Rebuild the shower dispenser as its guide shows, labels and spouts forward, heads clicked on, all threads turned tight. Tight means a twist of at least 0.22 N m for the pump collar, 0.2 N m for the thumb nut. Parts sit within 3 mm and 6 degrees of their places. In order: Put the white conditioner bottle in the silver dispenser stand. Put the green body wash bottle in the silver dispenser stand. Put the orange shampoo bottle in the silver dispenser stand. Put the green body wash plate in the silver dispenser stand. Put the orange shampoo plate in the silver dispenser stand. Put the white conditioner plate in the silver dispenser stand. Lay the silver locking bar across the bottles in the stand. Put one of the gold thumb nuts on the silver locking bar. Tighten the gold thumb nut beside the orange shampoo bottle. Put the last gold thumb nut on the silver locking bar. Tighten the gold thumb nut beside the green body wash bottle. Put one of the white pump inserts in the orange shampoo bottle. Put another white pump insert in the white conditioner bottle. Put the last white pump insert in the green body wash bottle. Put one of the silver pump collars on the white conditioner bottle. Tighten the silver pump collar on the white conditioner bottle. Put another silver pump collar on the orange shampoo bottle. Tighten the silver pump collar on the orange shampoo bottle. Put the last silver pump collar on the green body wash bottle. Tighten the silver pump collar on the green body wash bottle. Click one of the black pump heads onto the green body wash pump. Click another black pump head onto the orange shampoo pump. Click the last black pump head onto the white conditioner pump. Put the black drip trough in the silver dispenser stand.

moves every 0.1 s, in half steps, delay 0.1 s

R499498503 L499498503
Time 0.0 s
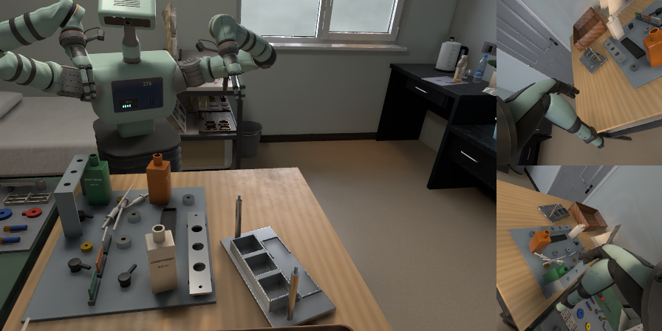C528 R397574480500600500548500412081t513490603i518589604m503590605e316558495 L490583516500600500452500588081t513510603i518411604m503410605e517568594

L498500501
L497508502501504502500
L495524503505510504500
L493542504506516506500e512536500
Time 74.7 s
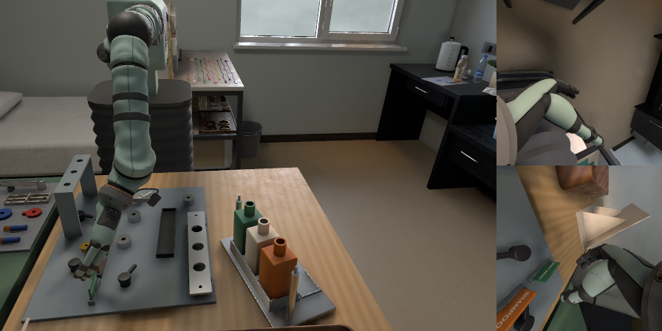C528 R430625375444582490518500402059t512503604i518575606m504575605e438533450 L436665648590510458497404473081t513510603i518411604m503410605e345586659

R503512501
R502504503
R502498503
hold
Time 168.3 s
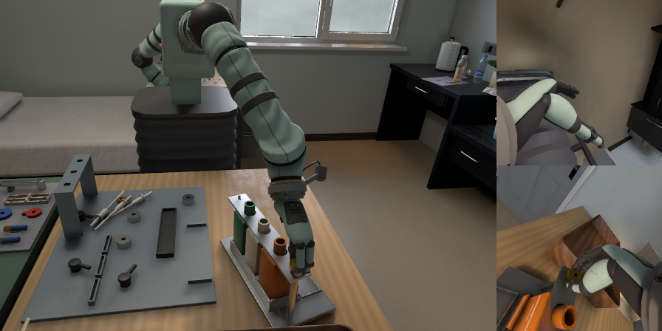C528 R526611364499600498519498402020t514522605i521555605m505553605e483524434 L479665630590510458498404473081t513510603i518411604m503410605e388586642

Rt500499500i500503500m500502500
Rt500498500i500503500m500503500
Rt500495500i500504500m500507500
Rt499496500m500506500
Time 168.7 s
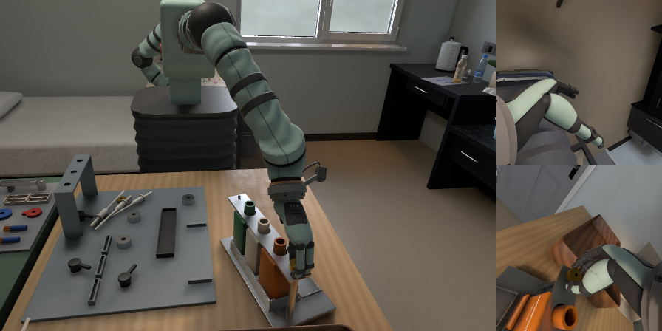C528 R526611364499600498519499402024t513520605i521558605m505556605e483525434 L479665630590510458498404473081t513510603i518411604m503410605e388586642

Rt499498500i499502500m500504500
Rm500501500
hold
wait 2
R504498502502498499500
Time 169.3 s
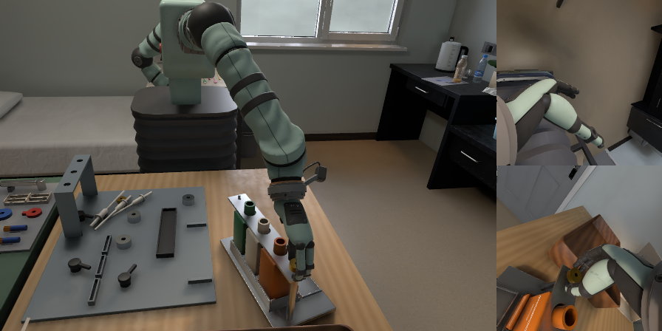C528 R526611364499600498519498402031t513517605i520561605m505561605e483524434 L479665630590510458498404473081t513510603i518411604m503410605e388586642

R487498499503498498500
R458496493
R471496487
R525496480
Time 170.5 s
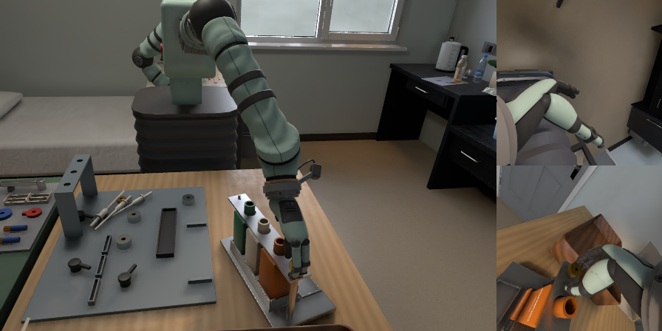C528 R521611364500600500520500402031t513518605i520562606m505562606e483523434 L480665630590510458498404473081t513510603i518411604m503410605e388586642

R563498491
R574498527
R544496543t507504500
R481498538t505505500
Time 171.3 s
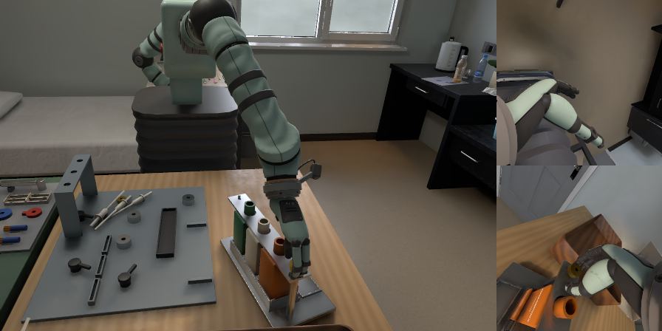C528 R521611364500600500520500402031t513518605i520562606m506561605e483523434 L480665630590510458498404473081t513510603i518411604m503410605e388586642

R563498491i500499500
R572500528
R544496543t508504500m500501500
R483496537
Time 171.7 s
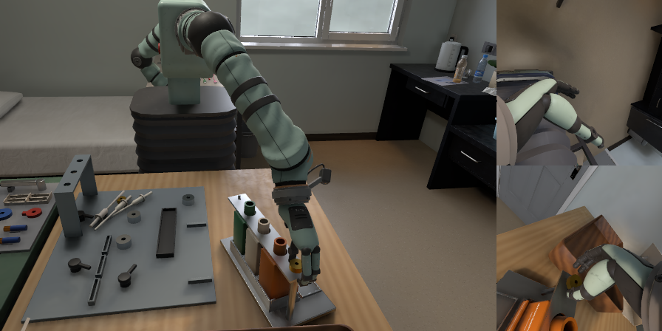C528 R532611364500600500520500402032t510516605i520561605m506560605e485527434 L479665630590509458497404473081t513510603i518411604m503410605e388586642

R439496515t502501500
R426496480m500499500
R458498463t499500500m499494499
R521496466
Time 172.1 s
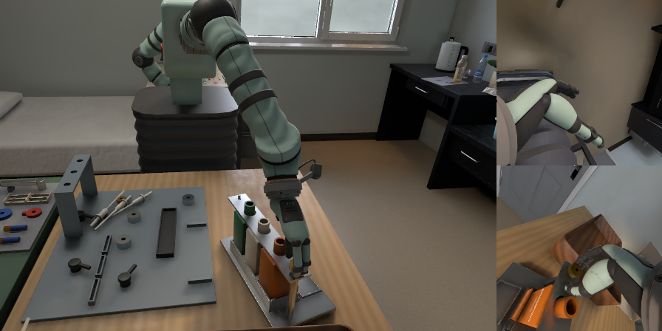C528 R521611364500600500520500402031t513518605i520562606m506562605e483523434 L480665630590510458498404473081t513510603i518411604m503410605e388586642

R564496493m500499500
R574498527
R545496542t507504500
R481498538
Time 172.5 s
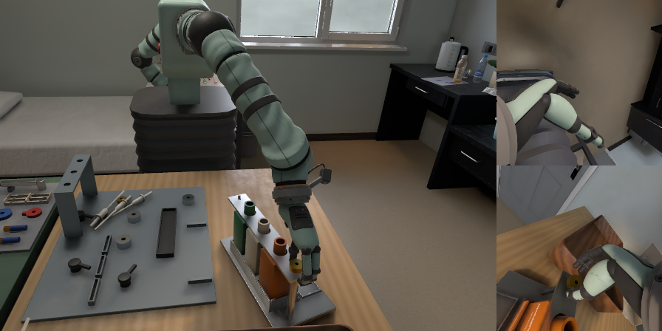C528 R532611364500600500520500402032t510516605i520561606m506560605e485527434 L479665630590509458497404473081t513510603i518411604m503410605e388586642

R436496514t502502500
R426496480t500501500
R461496463
R523494465
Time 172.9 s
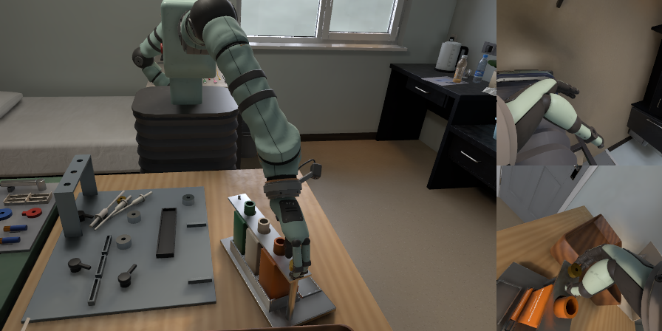C528 R521611364500600500520500402031t513518604i520562606m506561605e483523434 L480665630590510458498404473081t513510603i518411604m503410605e388586642

R563498491e525546494
R574500527
R546496544t507504500
R481498538
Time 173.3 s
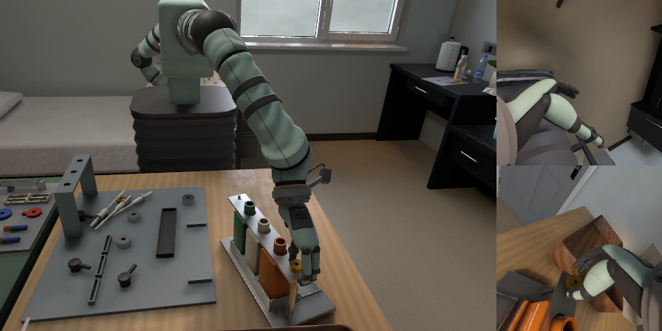C528 R532611364500600500520500402032t511516605i520561606m506560605e486526434 L479665630590510458497404473081t513510603i518411604m503410605e388586642

R437496513t501501500
R426496480
R459496464
R521494466
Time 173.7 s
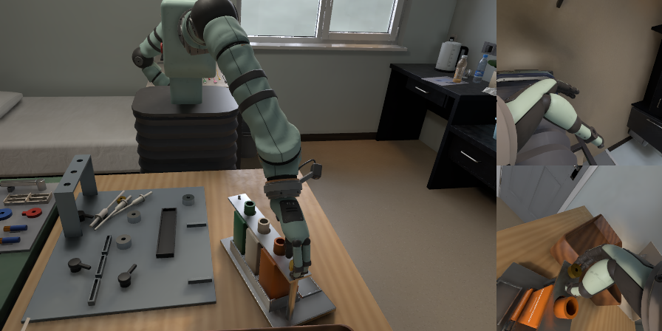C528 R521611364500600500520500402031t513518604i520562606m506561605e483522434 L480665630590510458498404473081t513510603i518411604m503410605e388586641

R563498491
R574500527
R545498542t506504500
R483498537t505505500
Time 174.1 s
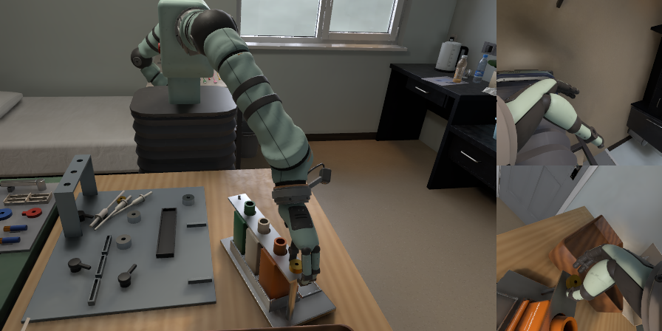C528 R532611364500600500520500402032t511516605i520561606m506560605e486526434 L479665630590510458497404473081t513510603i518411604m503410605e388586642

R437496513t501502500
R426496480
R459496464
R521494466
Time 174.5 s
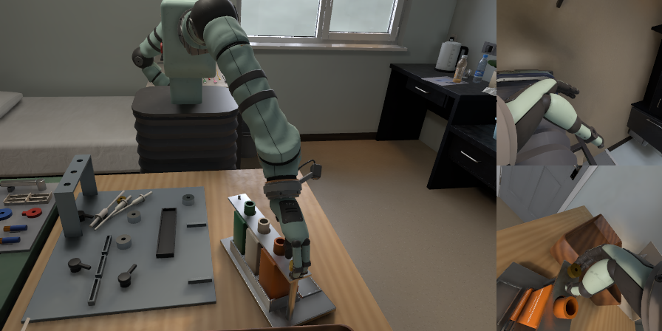C528 R521611364500600500520500402031t513518605i520562606m506561605e483523434 L480665630590510458498404473081t513510603i518411604m503410605e388586641

R566496492
R574498527
R544498543t507504500
R481498538t505505500
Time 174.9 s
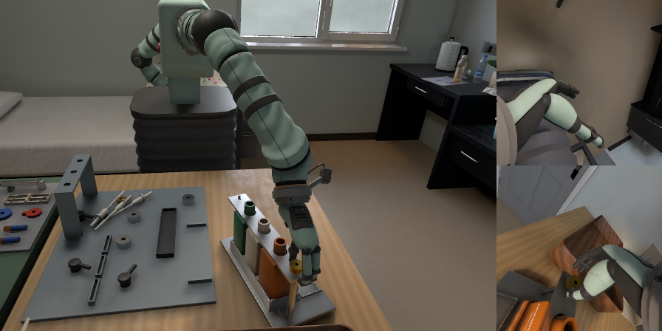C528 R532611364500600500520500402032t510516605i520561606m506560605e486526434 L479665630590510458497404473081t513510603i518411604m503410605e388586642

R437496513t502501500
R426496480
R453496473501502502500
R503494489t499500500
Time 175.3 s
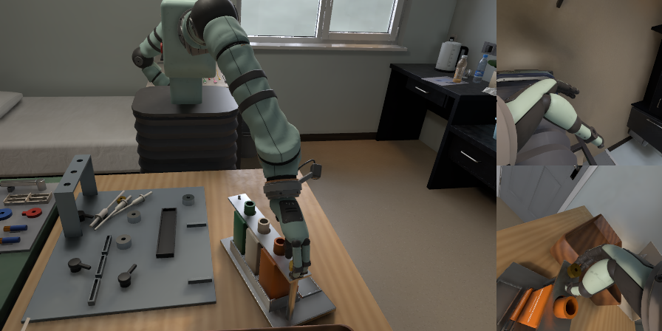C528 R521611364500600500519500402031t513518605i520562606m506561605e483522435 L480665630590510458498404473081t513510603i518411604m503410605e388586641

R534496505
R536498508
R523498507
R509498504
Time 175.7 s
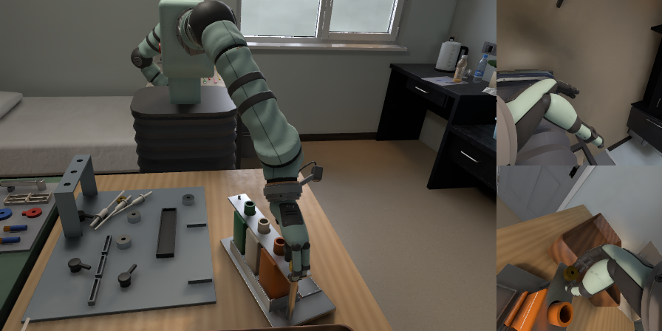C528 R526611364500600500519500402030t512518605i520561606m506560605e485524434 L479665630590510458498404473081t513510603i518411604m503410605e388586642

R502496503
hold
hold
hold
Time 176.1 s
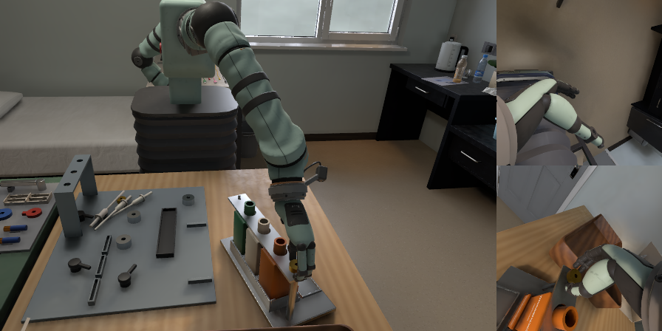C528 R526611364500600500519500402030t512518605i520561606m506560605e485524434 L479665630590510458498404473081t513510603i518411604m503410605e388586641

hold
hold
R497496499
R471496495
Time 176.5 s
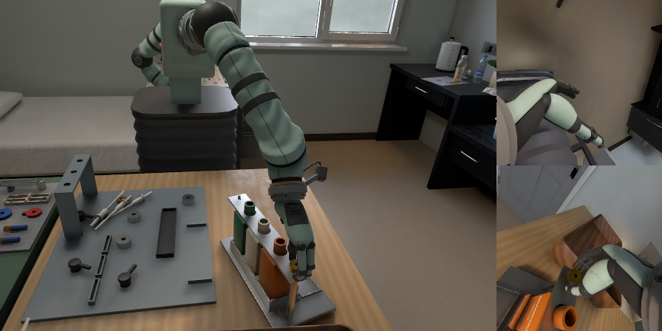C528 R526611364500600500519500402030t512518605i520561606m506560605e485524434 L479665630590510458498404473081t513510603i518411604m503410605e388586641

R454496491
R495494484
R550496483
R572498509
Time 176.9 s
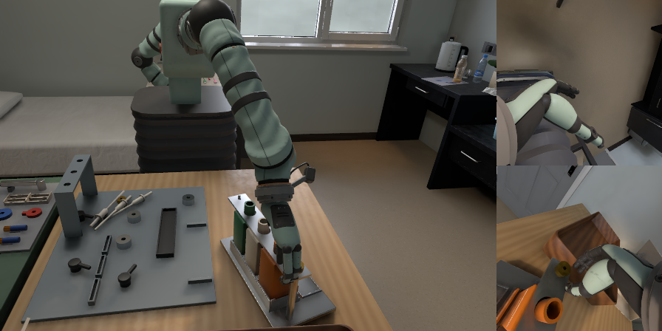C528 R523611361500600500519500402030t512518605i520561606m506560605e485527434 L479665630590509458497404473081t513510603i518411604m503410605e388586641

R565498540t504502500
R515498543t510507500
R454496529t504503500
R428496498t501501500
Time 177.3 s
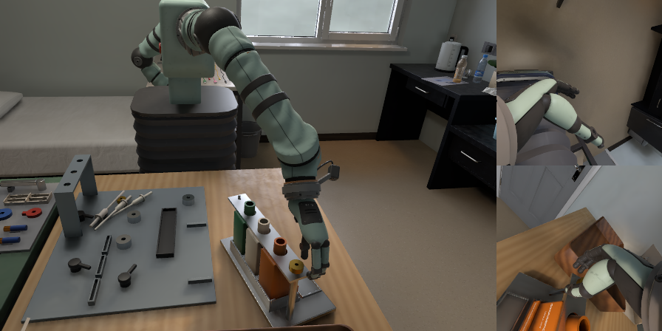C528 R530611367500600500519500402031t513518605i520561606m506561605e484522435 L480665630590510458498404473081t513510603i518411604m503410605e388586641

R436496469502502499500
R488496462
R548496475
R574498508
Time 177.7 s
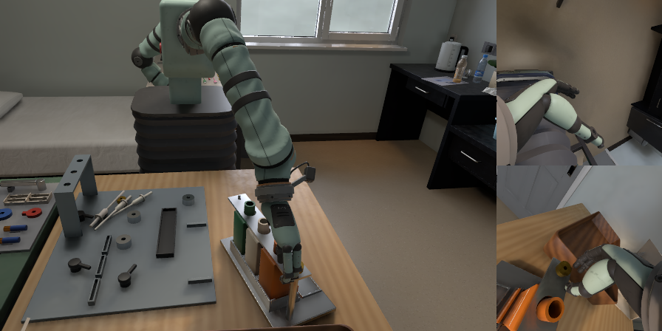C528 R523611361501600501519500402030t513518605i520561606m506561605e485527434 L479665630590509458497404473081t513510603i518411604m503410605e388586641

R567496539
R515496543t508507500
R455498530t502503500
R428496498
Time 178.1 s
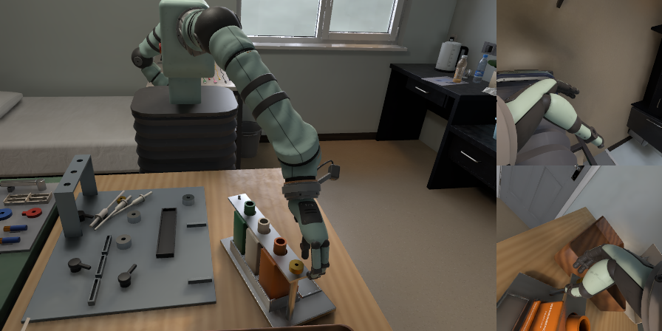C528 R530611367500600500518500402031t513518605i520561606m506561605e485522435 L480665630590510458498404473081t513510603i518411604m503410605e388586641

R435496468
R487496461500500500500m499496499
R546496476
R572498509
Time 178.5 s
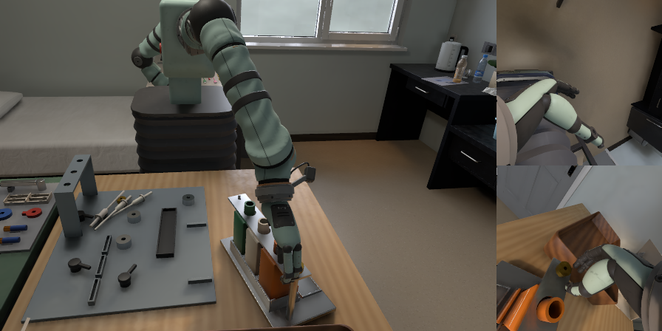C528 R523611361501600500519500402030t513518605i520561606m505560605e485527434 L479665630590509458497404473081t513510603i518411604m503410605e388586641

R567498539t503501500
R516496542t508506500
R456496528
R428496498t501501500
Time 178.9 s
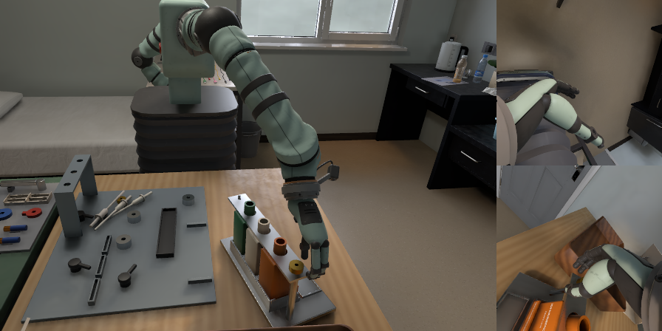C528 R530611367500600500519500402031t513518605i520561606m505561605e485522435 L480665630590510458498404473081t513510603i518411604m503410605e388586641

R433496469
R488496462
R548496475
R572498509e532528502
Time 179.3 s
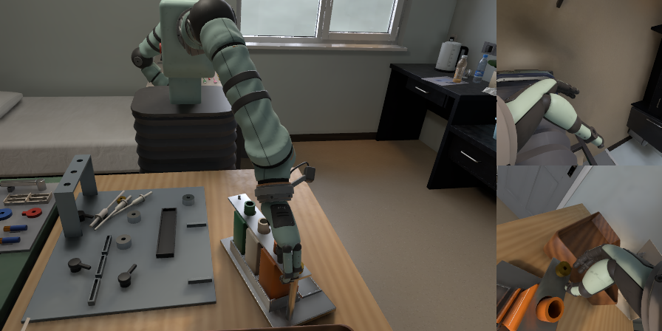C528 R523611361501600500519500402030t513518605i520561606m505560605e485527434 L479665630590509458497404473081t513510603i518411604m503410605e388586641

R567498539e520496506
R516496542t508507500
R454496529t502503500
R428496498
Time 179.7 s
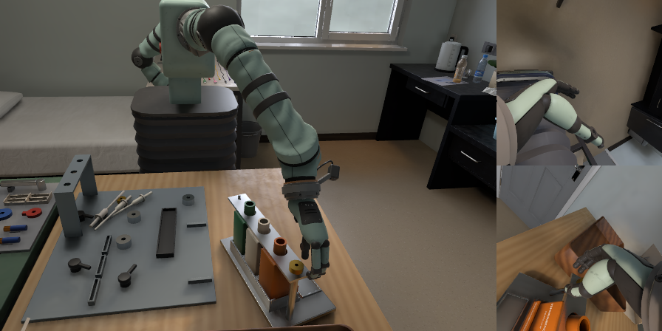C528 R530611367500600500519500402030t513518605i520561606m505561605e485522435 L480665630590510458498404473081t513510603i518411604m503410605e388586641

R432496470t499500500
R475496478
R523494500
R539496509
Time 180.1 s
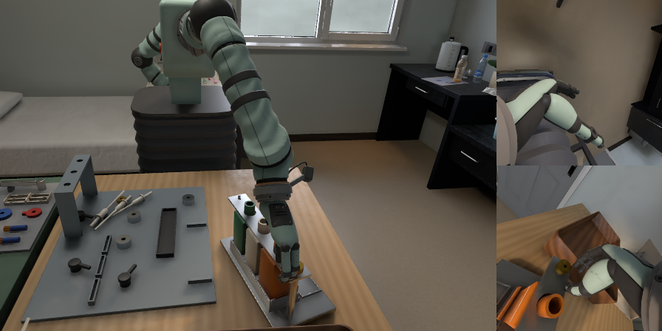C528 R521611363501600500519500402030t513518605i520561606m505560605e485522435 L479665630590509458497404473081t513510603i518411604m503410605e388586641

R530498507
R517498504
R507498503
hold
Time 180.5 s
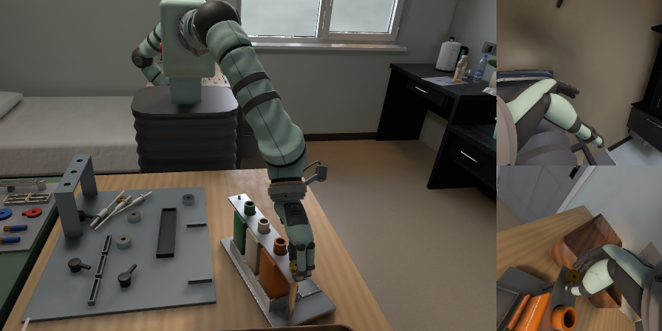C528 R527611364500600500519500402030t513518605i520561606m505560605e486524435 L480665630590510458498404473081t513510603i518411604m503410605e388586641

hold
R500496504
hold
hold
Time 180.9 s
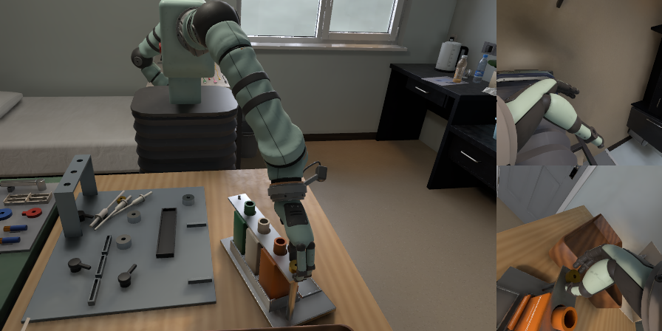C528 R526611364500600500519500402030t513518605i520561606m505560605e486524435 L479665630590510458498404473081t513510603i518411604m503410605e388586641

hold
R502498503
hold
R502498503
hold
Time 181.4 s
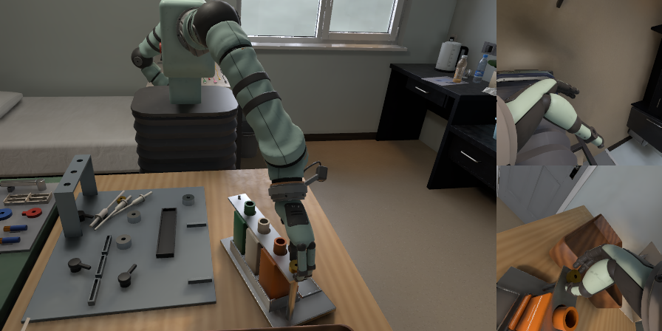C528 R527611364500600500519500402030t513518605i520561606m505560605e486524435 L479665630590510458498404473081t513510603i518411604m503410605e388586641

hold
Rt500504500i500496500m500498501
Rt500506500i500494500m500496501
Ri500494500m500495500
Rt500501500i500494500m500494500
Rt500505499i500498499m500498499
